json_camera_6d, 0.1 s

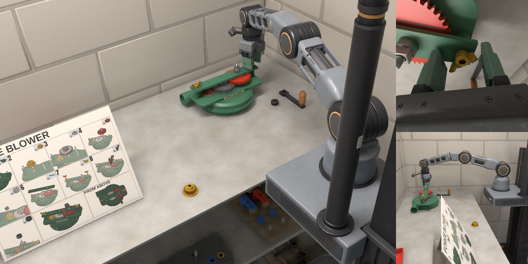R 206 -267 1740, 7 78 62, 59 -53 60, 50. Base. Camera 1015, -7 -78 -62
{"arm": {"position": [0.206, -0.267, 1.740], "rotation": [-0.801, -0.323, 0.505, 0.595, -0.530, 0.604], "gripper": 0.050}, "base": [0.000, 0.000, 0.000]}

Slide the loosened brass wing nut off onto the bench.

{"arm": {"position": [0.206, -0.267, 1.740], "rotation": [-0.549, -0.485, 0.681, 0.833, -0.387, 0.396], "gripper": 0.050}, "base": [0.000, 0.000, 0.000]}
